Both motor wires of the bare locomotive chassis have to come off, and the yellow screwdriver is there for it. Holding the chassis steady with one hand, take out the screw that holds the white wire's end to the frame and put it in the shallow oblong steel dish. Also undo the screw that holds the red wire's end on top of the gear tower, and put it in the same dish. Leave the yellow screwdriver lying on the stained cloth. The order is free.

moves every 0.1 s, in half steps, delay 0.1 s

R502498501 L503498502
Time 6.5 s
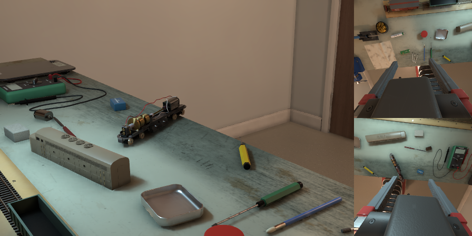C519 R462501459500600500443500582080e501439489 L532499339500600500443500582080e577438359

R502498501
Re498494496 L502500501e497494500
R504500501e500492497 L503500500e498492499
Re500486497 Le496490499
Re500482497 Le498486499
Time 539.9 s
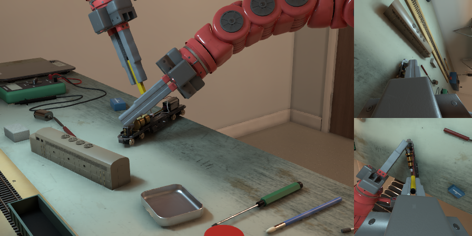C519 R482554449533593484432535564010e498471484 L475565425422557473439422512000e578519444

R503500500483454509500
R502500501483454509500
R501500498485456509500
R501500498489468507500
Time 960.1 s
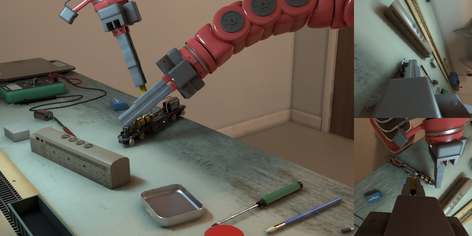C519 R483555448531594485490488401010e492452469 L475565425422557473439422512000e578519444

hold
hold
R502496501
hold
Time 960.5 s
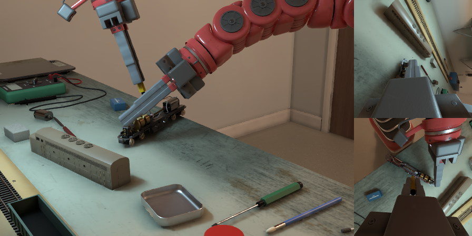C519 R482554449531594485489488401010e492451469 L475565425422557473439422512000e578519444

hold
hold
R501498498515542494500
R501498498528582487500
R502498497539616482500e511514489
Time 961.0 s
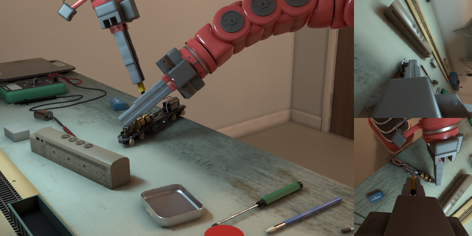C519 R482553448531594485479491403010e492451469 L475565425422557473439422512000e578519444

R501498498543628481500 Le495498496
R503498500543630481500
R502500501544632479500
R500496500544632479500
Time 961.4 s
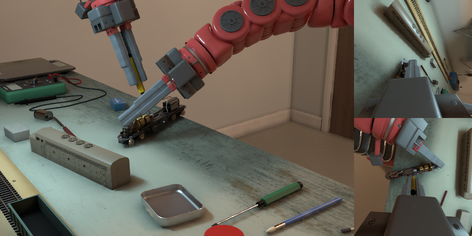C519 R482554448531594485421516440010e494452468 L475565425422557473439422512000e578518444

R500496500544632479500e518522484
R502498501543632481500
R502498501544632479500
R506498502544634479500
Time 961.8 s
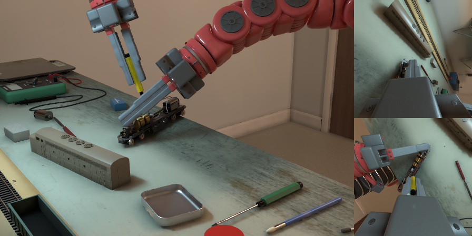C519 R481553448531594485407533514010e496454466 L475565425422557473439422512000e578519444

R503500502544634479500
R502498501544634479500
R502498501544632479500
R503498500544632479500
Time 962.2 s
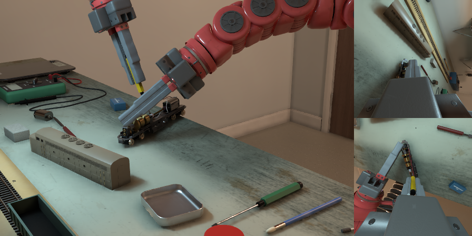C519 R481554449531594485448530580010e498457465 L475565425422557473439422512000e578519444

R500498500544632479500
R503498502543634481500
R506498502543634481500
R506496499544632479500
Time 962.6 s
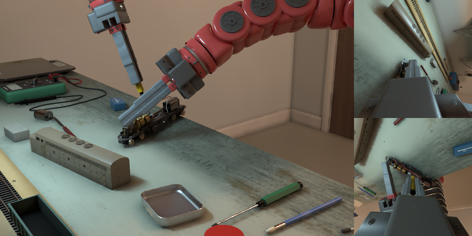C519 R481554449531594485521509597010e500460464 L475565425422557473439422512000e578519444

R504496498544632479500
R503498500544632479500
R502496501540626481500
R502496501530592488500
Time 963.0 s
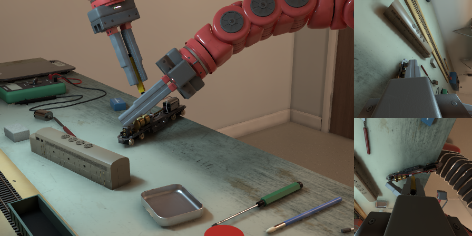C519 R482554449531594486580482557010e501460463 L475565425422557473439422512000e578519444

R500496500516552492500
hold
hold
hold
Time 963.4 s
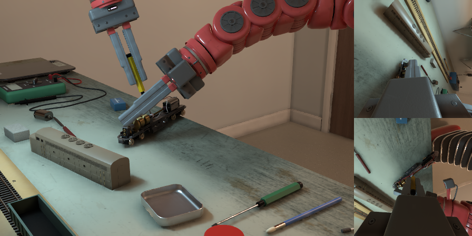C519 R481554449531594485592473527010e501461464 L475565425422557473439422512000e578519444

hold
R506498499500500503500
hold
R507496498502500504500
R505496497503500502500
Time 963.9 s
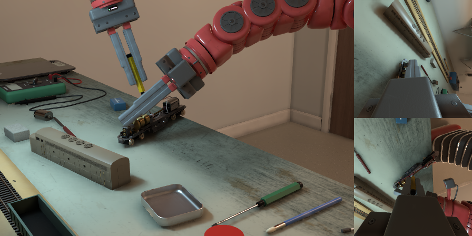C519 R482554449530594485593474527010e502460463 L475565425422557473439422512000e578519444

R505496497503500502500
hold
R506498499502500501500
hold
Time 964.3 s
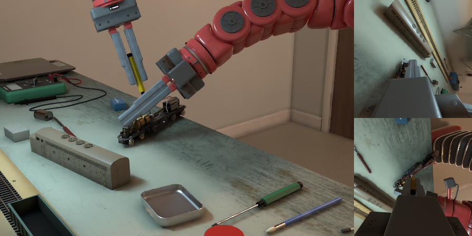C519 R482553448529595486593475527010e502459462 L475565425422557473439422512000e578519444

R504498501
hold
hold
R504498501
R507496501
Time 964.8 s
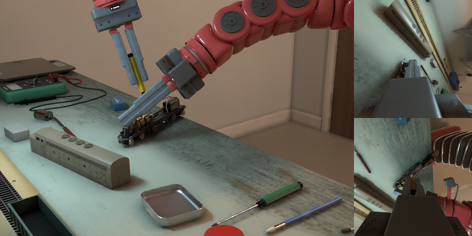C519 R482554448529595487593475527010e503459462 L475565425422557473439422512000e578519444

R508498499
hold
R504500498
R503500500
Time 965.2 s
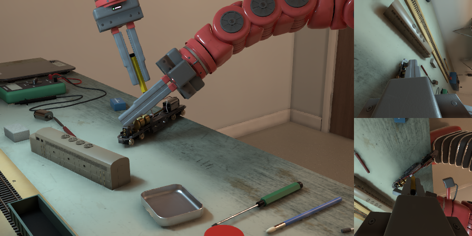C519 R483554448529595487593475526010e503458462 L475565425422557473439422512000e578519444

R503500500
R503500500
hold
hold
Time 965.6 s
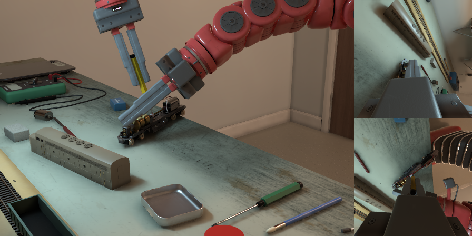C519 R483554448529595487593475527010e503459462 L475565425422557473439422512000e578519444

hold
hold
hold
R502494501
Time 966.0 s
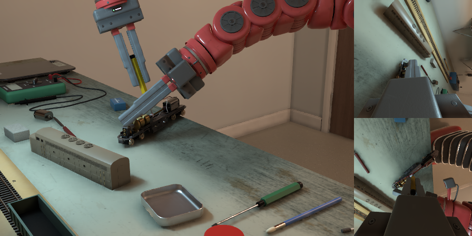C519 R483554448529595487593475527010e503459462 L475565425422557473439422512000e578519444

R502492501
hold
hold
R503498500
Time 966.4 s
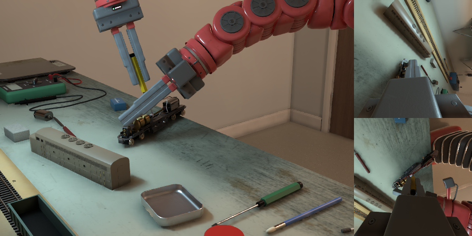C519 R483554448529595487593475526010e503458462 L475565425422557473439422512000e578519444

R503500500
hold
R503500500
hold
hold
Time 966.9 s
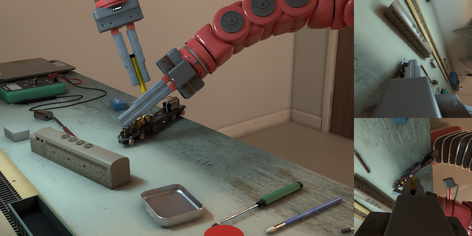C519 R483554448529595487593475527010e503459462 L475565425422557473439422512000e578519444

hold
R502494501
R502492501
hold
R503496500
R504500498
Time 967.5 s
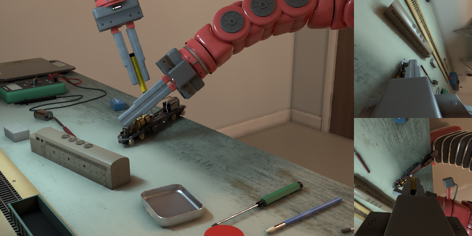C519 R483553448529595487593475526010e503458462 L475565425422557473439422512000e578519444

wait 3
R503498500
hold
hold
R503498500
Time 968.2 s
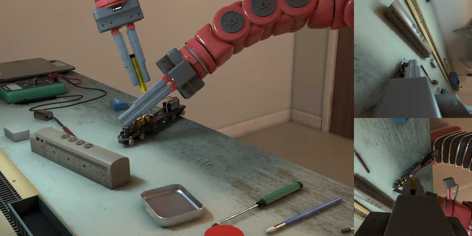C519 R483554448529595487593475527010e503459462 L475565425422557473439422512000e578519444

hold
R503500500
hold
hold
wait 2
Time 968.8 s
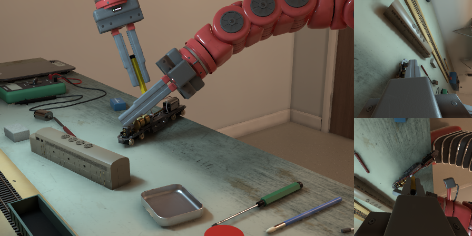C519 R483554448529595487593475527010e503459462 L475565425422557473439422512000e578519444

R504500501
hold
hold
R503500500
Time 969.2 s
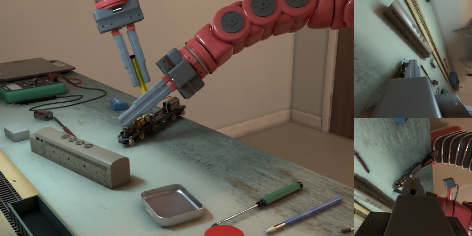C519 R483554448529595487593475526010e503459462 L475565425422557473439422512000e578519444

hold
hold
hold
hold
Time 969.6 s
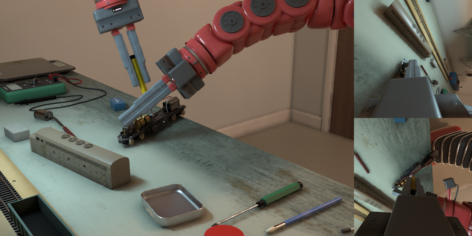C519 R483554448529595487593475527010e503459462 L475565425422557473439422512000e578519444

hold
R504502498
hold
hold
hold
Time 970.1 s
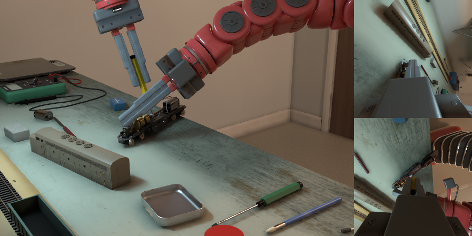C519 R483554448529595487593475527010e503459462 L475565425422557473439422512000e578519444

R501500498
hold
hold
hold
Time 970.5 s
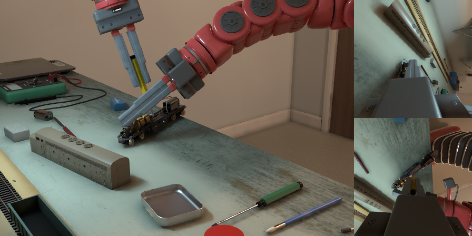C519 R483554448530595487593475527010e503459462 L475565425422557473439422512000e578519444

R503500500493486505500
R501500498491474505500
R501500498491474505500
hold
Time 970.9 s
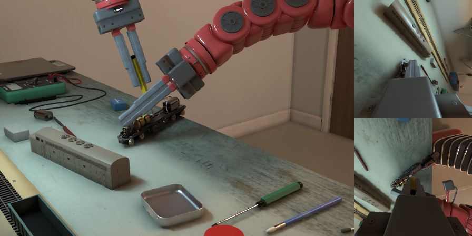C519 R483554448529595487591477535010e503459462 L475565425422557473439422512000e578519444

hold
hold
hold
hold
